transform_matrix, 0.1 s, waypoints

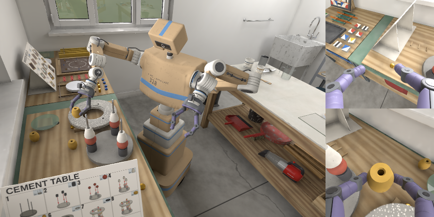R 617 -181 978, 75 16 -64, 20 -98 0, 39, tips 0 -27 145, 0 29 146. L 510 375 1103, 77 -1 -64, -1 -100 0, 52, tips 0 34 146, 0 -34 147. Base. Camera 1060 621 1634, -69 -43 -59, -57 81 8
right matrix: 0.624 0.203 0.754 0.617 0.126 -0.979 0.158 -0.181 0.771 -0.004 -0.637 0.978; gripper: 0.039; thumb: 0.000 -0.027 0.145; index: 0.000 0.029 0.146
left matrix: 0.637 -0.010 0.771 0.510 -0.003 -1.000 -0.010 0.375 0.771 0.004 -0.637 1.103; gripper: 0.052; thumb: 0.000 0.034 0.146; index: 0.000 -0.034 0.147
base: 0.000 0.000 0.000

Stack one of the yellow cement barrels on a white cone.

right matrix: 0.613 0.274 0.741 0.586 0.172 -0.962 0.213 -0.137 0.771 -0.003 -0.637 1.033; gripper: 0.024; thumb: 0.000 -0.006 0.138; index: 0.000 -0.003 0.134
left matrix: 0.637 -0.010 0.771 0.509 -0.003 -1.000 -0.010 0.376 0.771 0.004 -0.637 1.102; thumb: 0.000 0.035 0.146; index: 0.000 -0.035 0.147
base: 0.000 0.000 -0.001
